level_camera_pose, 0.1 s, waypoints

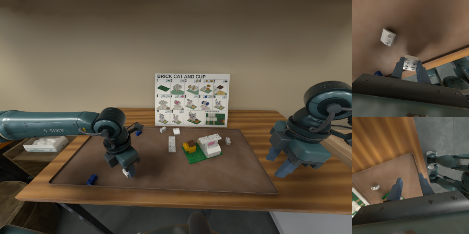R 291 309 201, 1 100 0, -15 0 -99, 42. L -165 388 233, -1 100 0, 77 0 -64, 31. Base. Camera 441, 0 57 82, 100 0 0
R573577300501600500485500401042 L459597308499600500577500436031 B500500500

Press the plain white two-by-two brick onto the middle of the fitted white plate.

R573577300501600500486500401042 L487589321499600500563501422000
